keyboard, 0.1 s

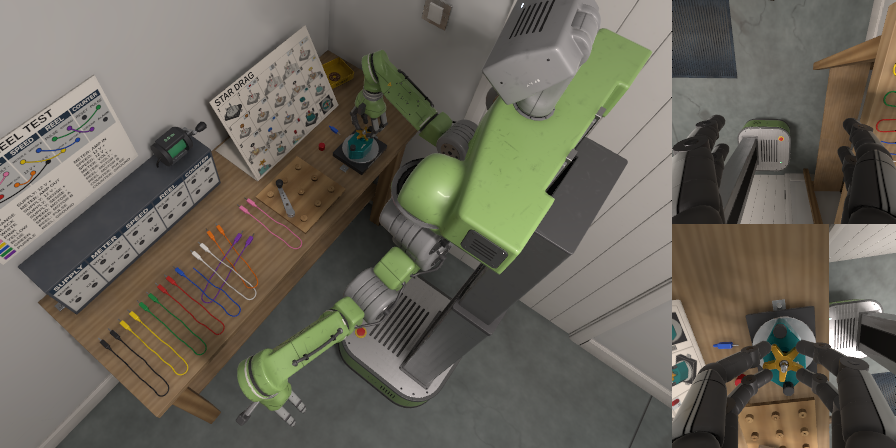R 153 1197 984, 0 100 -1, 72 0 -69, 27, tips 18 -22 147, 18 21 146, -18 22 146, -18 -22 147. L -94 1157 166, 0 100 1, -79 -1 62, 126, tips 18 74 147, 18 -74 147, -18 -74 147, -18 74 147. Base. Camera 1309, 4 88 47, 100 -4 0

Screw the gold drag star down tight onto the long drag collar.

R> a2 i1 q12 x1
